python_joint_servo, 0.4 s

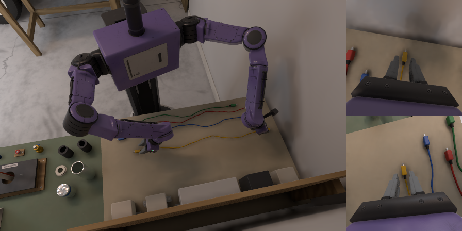R joints 109 19 48 108 -46 -101 36, 389 -175 39, -16 -52 -84, -95 30 0, 29. L joints 107 45 41 87 44 84 98, 575 436 38, 17 58 -79, 96 -29 -1, 30. Torso joints 791. Base. Camera 750 -182 1043, -40 20 -89, 45 89 0
right.servo_j([1.904, 0.332, 0.830, 1.880, -0.806, -1.767, 0.625])
right.gripper.move(0.029)
left.servo_j([1.860, 0.780, 0.724, 1.511, 0.771, 1.473, 1.712])
left.gripper.move(0.030)
torso.move(0.791)
base.move(0.000, 0.000, 0.000)

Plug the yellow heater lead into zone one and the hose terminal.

right.servo_j([1.864, 0.362, 0.797, 1.892, -0.889, -1.722, 0.615])
left.servo_j([1.801, 0.785, 0.729, 1.460, 0.759, 1.406, 1.734])
